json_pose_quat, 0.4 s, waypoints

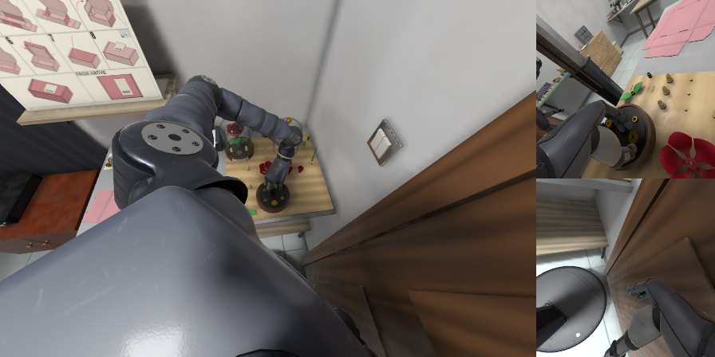R 153 -164 808, -43 0 -90, 89 15 -43, 96, tips 15 -12 123, 21 106 124, 4 106 125, -13 107 122, -28 104 102. L 335 319 869, -1 0 -100, 94 33 -1, 27, tips 15 -27 124, 24 -67 125, 6 -71 126, -10 -40 66, -21 -40 59. Base. Head 51 60. Camera 93 51 1538, 31 38 -87, 77 -63 0
{"right": {"position": [0.153, -0.164, 0.808], "rotation": [0.169, -0.637, -0.738, 0.143], "gripper": 0.096, "thumb": [0.015, -0.012, 0.123], "index": [0.021, 0.106, 0.124], "middle": [0.004, 0.106, 0.125], "ring": [-0.013, 0.107, 0.122], "little": [-0.028, 0.104, 0.102]}, "left": {"position": [0.335, 0.319, 0.869], "rotation": [0.002, -0.579, -0.815, 0.003], "gripper": 0.027, "thumb": [0.015, -0.027, 0.124], "index": [0.024, -0.067, 0.125], "middle": [0.006, -0.071, 0.126], "ring": [-0.010, -0.040, 0.066], "little": [-0.021, -0.040, 0.059]}, "base": [0.000, 0.000, 0.000], "head": [0.885, 1.051]}

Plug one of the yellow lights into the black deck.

{"left": {"position": [0.286, 0.371, 0.882], "rotation": [0.014, -0.424, -0.905, 0.029], "gripper": 0.009, "thumb": [0.016, -0.034, 0.123], "index": [0.023, -0.060, 0.124], "middle": [0.006, -0.062, 0.124], "ring": [-0.010, -0.040, 0.065]}, "head": [0.883, 1.050]}
